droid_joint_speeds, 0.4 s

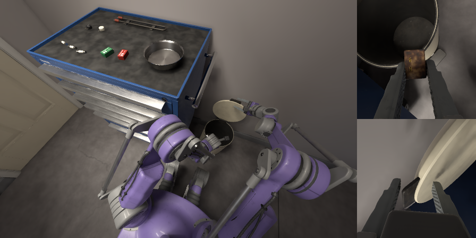R joints 13 35 115 60 54 39, 674 -180 596, 61 54 -57, -70 4 -71, 46. L joints -34 31 148 -12 54 166, 397 -118 446, 37 -19 -91, -74 -66 -16, 28. Torso joints 19. Camera 68 23 1271, 44 17 -88, 36 -93 0

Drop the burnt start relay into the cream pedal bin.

[0.00, 0.00, 0.00, 0.00, 0.00, 0.00, 0.43, 0.01, 0.55, -0.23, -0.15, -0.02, 0.01, 0.85, 0.000]
